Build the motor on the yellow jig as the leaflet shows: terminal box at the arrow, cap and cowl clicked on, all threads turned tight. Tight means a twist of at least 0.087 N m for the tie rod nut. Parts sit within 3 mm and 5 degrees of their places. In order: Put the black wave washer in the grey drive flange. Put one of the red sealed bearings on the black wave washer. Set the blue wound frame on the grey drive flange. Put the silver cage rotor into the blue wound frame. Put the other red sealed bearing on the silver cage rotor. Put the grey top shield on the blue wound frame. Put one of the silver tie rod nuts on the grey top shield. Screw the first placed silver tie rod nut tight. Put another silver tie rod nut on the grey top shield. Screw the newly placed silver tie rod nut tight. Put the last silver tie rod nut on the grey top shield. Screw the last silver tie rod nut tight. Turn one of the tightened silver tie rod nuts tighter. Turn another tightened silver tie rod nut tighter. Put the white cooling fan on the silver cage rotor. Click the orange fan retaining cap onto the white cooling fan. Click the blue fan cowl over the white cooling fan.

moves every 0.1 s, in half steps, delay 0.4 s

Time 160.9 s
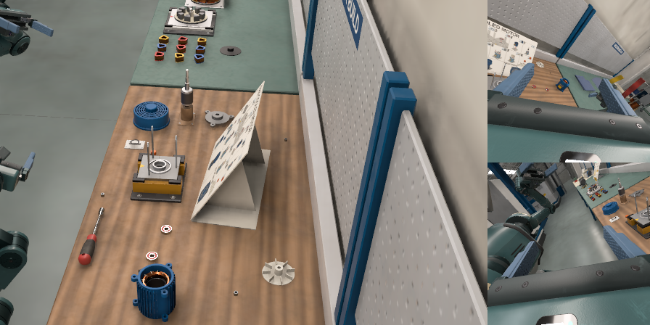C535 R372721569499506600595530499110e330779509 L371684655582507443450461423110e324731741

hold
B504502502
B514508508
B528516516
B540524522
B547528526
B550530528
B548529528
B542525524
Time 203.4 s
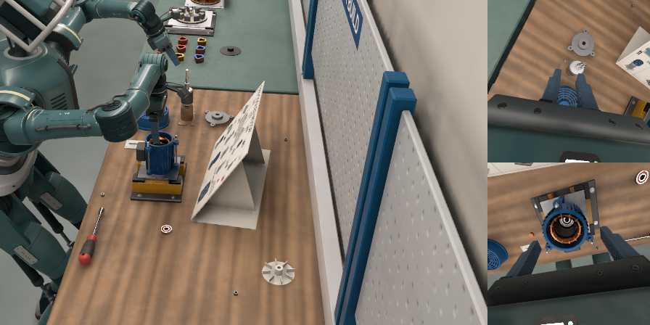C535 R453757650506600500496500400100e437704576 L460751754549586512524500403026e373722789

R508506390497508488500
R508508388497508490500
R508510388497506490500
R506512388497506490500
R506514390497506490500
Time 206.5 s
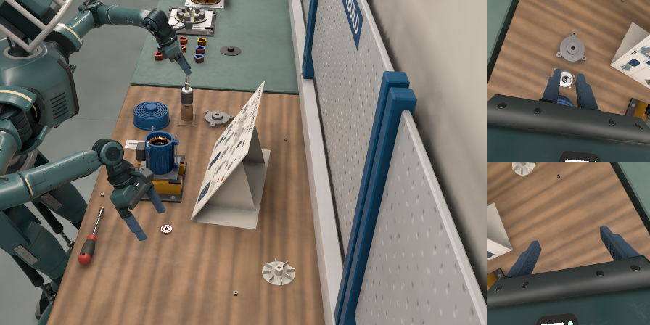C535 R461763553549586485470501405100e371722520 L469759751550586508515500401026e380725788

L500498500500502500474
hold
hold
L500500500
hold
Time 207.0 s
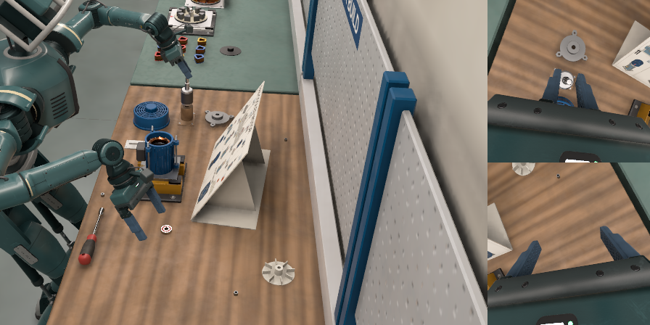C535 R461763553549586485470501405100e371722520 L469761751550586508515500401026e380726788

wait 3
L500482500
L500458500
L500426500
L498406498
L497408488500508498500
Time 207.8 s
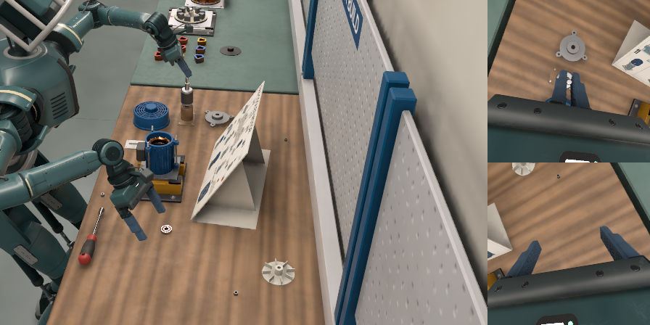C535 R461763553549586485470501405100e371722520 L469761751550586507514500401008e380726788

L496420470500516498500
R498500500 L493428444500520496500e541488490
Re498496500 L488430419500524498500e553486483
L485436401500524498500e565486476
L486442395500520498500e576484468
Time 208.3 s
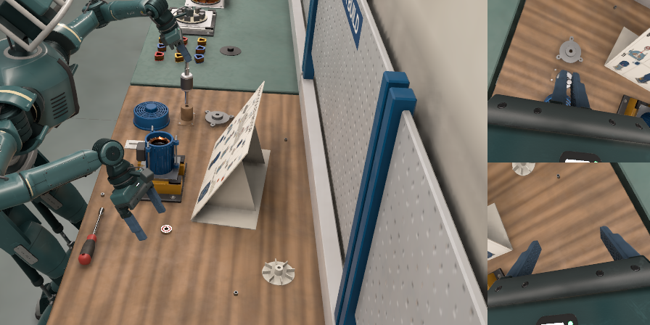C535 R461763553549586485470501405100e371722520 L469745750549587506512500401008e385725787

L486446393500518498500
L484450391500518498500e572466458
L484454389498518498500e558450459
L482456389500516498500e553436453
L482458389500516500500e549432447
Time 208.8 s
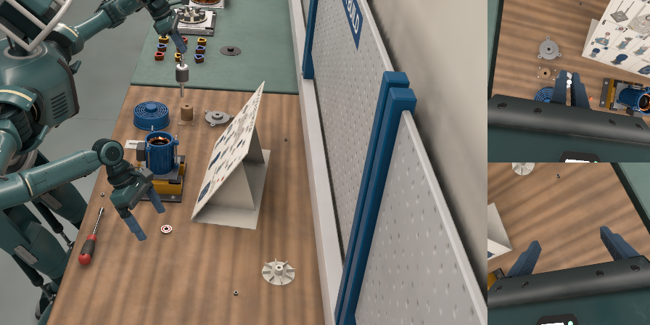C535 R460763553549586485470501405100e371722520 L466728729550586496493500400008e400721781

L482462389500516500500e547438441
L482464389500518500500e550448431
L482468387500518498500e544448428
L482470385500518498500e534444428
L482476387500520498500e530450424
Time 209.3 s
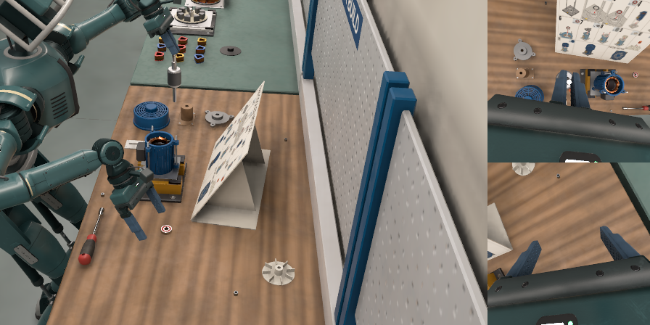C535 R460763553549586485470501405100e371722520 L462717700549586489478500403008e417708768

L480484389500522500500e532468422
L484494397498524500500e530484428
L486508423498524500500e523498451
L491522451500522498500e515510477
L495546478500514500500e512524497
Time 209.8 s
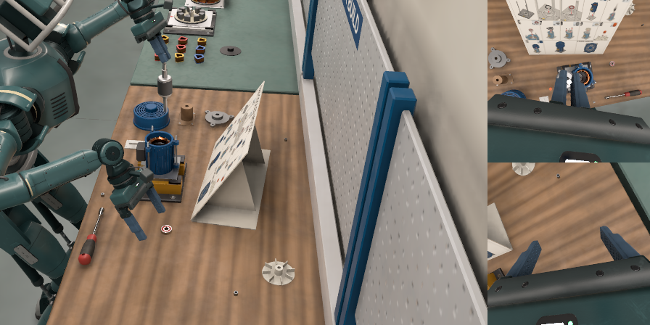C535 R460763553549586485470501405100e371722520 L457710670546586481462500408008e428694749

L496568492500508500500
L498580498
L498582502
L498566502
L498546502
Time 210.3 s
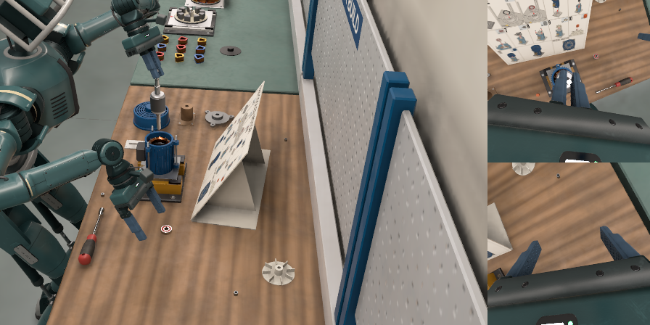C535 R460763553549586485470501405100e371722520 L454717652542586472445499417008e434697738

L498520502
L498504500
hold
hold
hold
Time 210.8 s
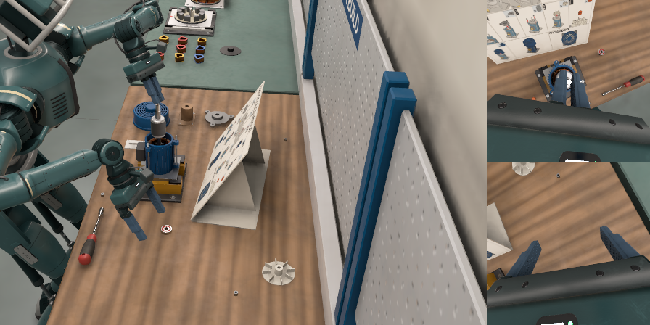C535 R460763553549586485470501405100e371722520 L454734652542586471444500417008e436704740

hold
L500510502
L502524502
L502534502
L500532500
L498524500
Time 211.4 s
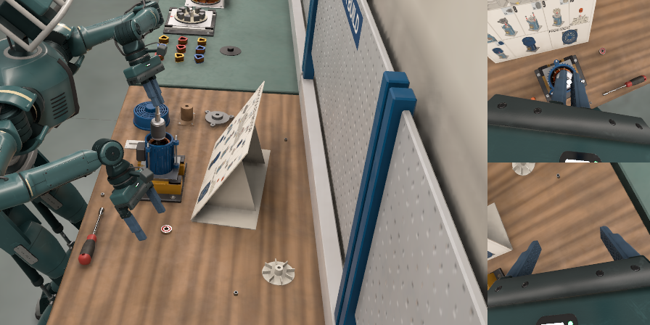C535 R460763553549586485470501405100e371722520 L454736652542586471444500417008e436705741

L498516500
L500512502
L498512502
hold
L500500500
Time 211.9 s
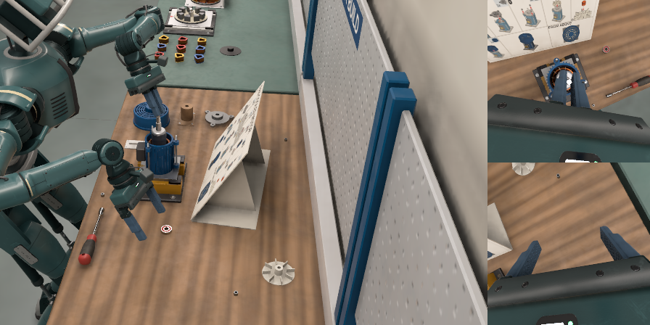C535 R460763553549586485470501405100e371722520 L455744652542586471444500417008e437709741

hold
hold
L498508500
L498522500
L498530500
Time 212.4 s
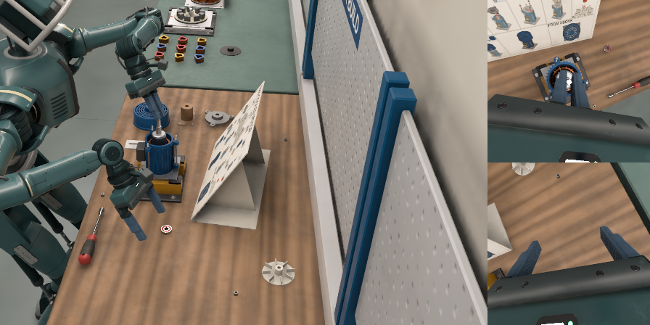C535 R460763553549586485470501405100e371722520 L455747652541586471444499417008e437711742

L500530500
L500526500
L500520502
L498514502
L498512502e500504502
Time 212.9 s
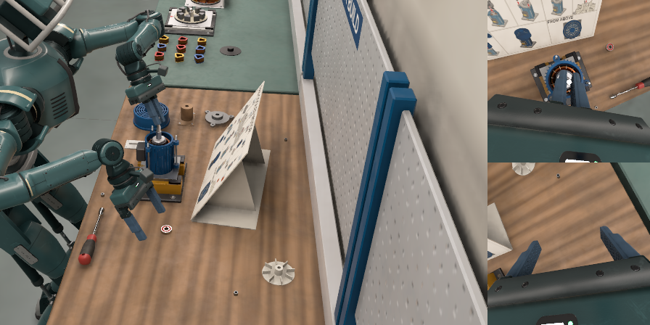C535 R460763553549586485470501405100e371722520 L455752652542586471444500417008e437713742

L498506500e500500500
Le500498500
L500500500
hold
L498496500
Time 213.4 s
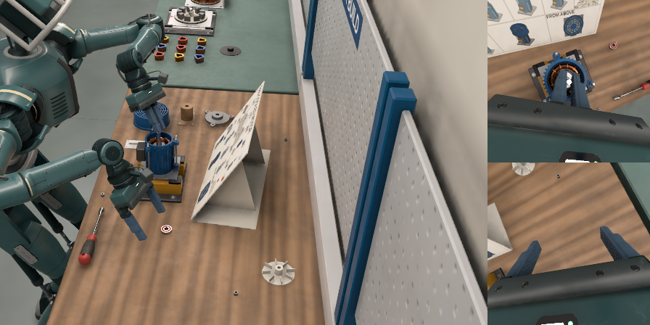C535 R460763553549586485470501405100e371722520 L455757652542586471444500417008e437717742

hold
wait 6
L498496500500500500518
L500500500
hold
hold
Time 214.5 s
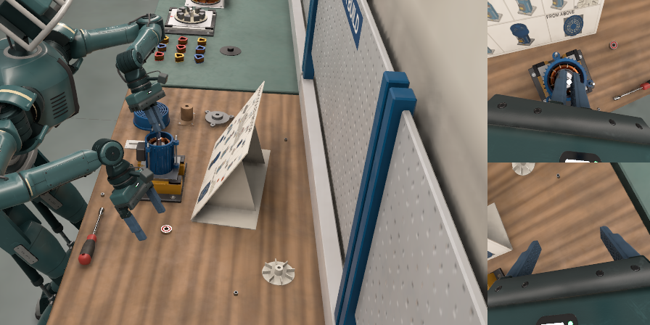C535 R460763553549586485470501405100e371722520 L455757652542586471444500417008e437716742

hold
hold
R501508516500494502497 L498486500
R502520534500488504480 L500470502
R501536560500486506500 L500454504500496500500
R502548580502486506475 L501452510500490500500
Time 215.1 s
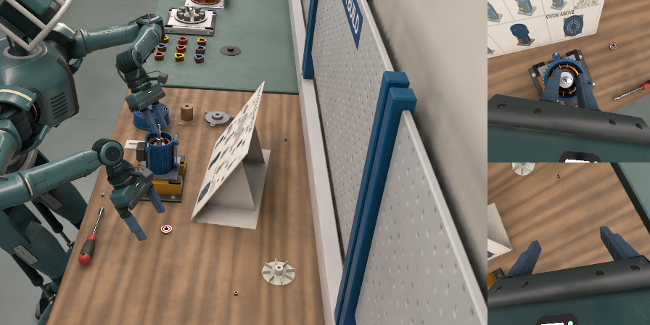C535 R460763553549586485470501405100e371722520 L455757652542586471444500417026e437716742

R503556592502484506500 L503458526500484500500
R503560596502484504479 L505472548500478500500
R503564596502486504500 L508484575500474500500
R503566594502486504488e583508529 L509496597500472500500
R501568584500486504500 L510504609500474500500
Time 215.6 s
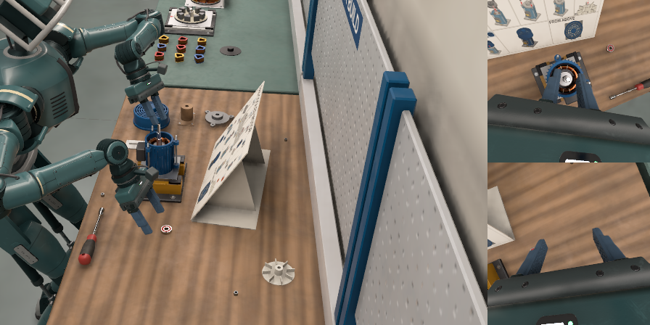C535 R461770564547588490479500402072e378722521 L455749653543586473447500415026e437712742

R502566574500486504500 L510512611500476502500
R501556552502486504500 L510516609500478502500
R500540532502490504500 L510518607502480500500e428520576
R499520514502494502500 L510520607502482500500e420518572
L510522609500482500500e412518565
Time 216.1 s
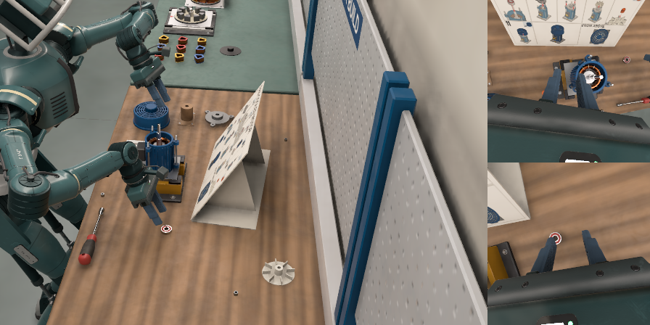C535 R461787588544590497492500400044e398724527 L457745673548586482467499406026e429711757

L508524609500482500500
L508524607500482500500
L510524607502480500500
L510524607502480500500
L508526607500480500500
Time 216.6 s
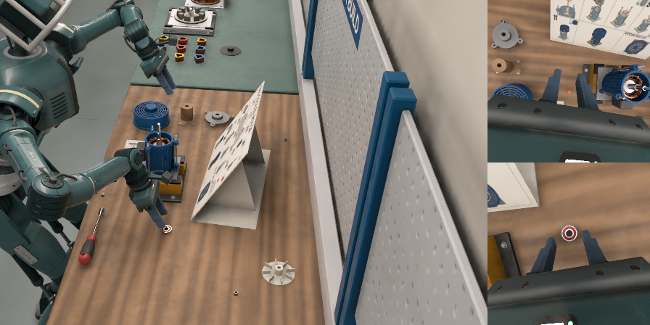C535 R461796596541591501500501400044e405728531 L459750702550586491484499401026e408717777

L508526607500478500500
L509526601500476500500
L507524591500476500500
L504518570500476500500
L503512548500478500500
